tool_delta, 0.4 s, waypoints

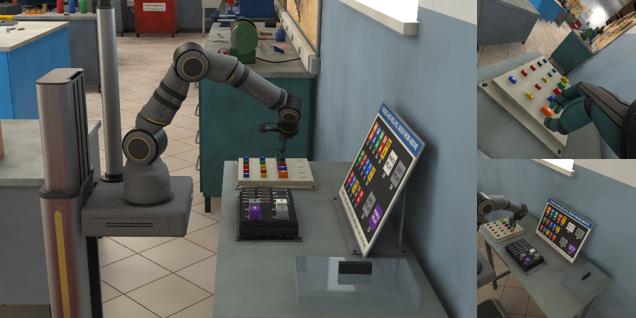R 133 611 1848, -2 100 0, 1 0 100, 17, tips 13 25 104, 19 55 105, 5 54 105. Base. Camera 681, 0 31 95, 100 -1 0

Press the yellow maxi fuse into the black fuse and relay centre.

R493666503500499500503t499498501i501501501m500501501
